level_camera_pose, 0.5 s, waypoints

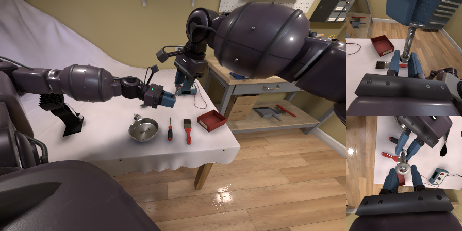R 36 188 398, -24 96 13, -55 -24 80, 32. L -4 261 396, 96 26 -13, -14 0 -99, 22. Camera 473, 0 65 76, 100 0 0
R509547349476596513445476580032 L499565349596526487486500401022

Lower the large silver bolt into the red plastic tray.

R506554350476596513445476580000 L499565349596526487486500401000
